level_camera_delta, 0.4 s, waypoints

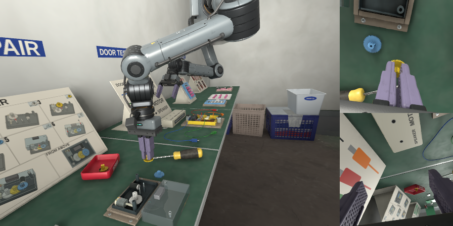R -35 160 993, -33 79 -52, 85 0 -53, 94. L -90 267 521, 0 100 0, -92 0 39, 9. Base. Camera 320, -2 25 97, 100 7 0

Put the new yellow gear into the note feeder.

L497473445500500500491 B500500500
